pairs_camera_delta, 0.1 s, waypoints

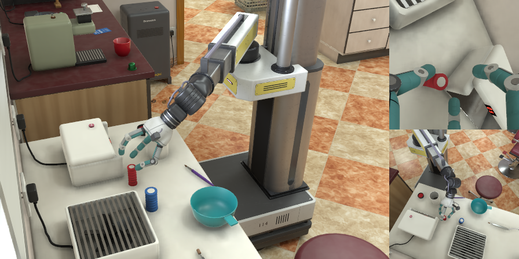R -187 83 1402, -71 69 15, -60 -70 39, 58, tips 0 -37 147, 31 19 147, -32 18 147. Camera 929, 1 -84 -54

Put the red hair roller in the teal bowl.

position x=+0 y=+13 z=+8 grip=+1 thumb thumb_x=+0 thumb_y=+0 thumb_z=+0 index index_x=+0 index_y=+0 index_z=+0 middle middle_x=+0 middle_y=+1 middle_z=+0
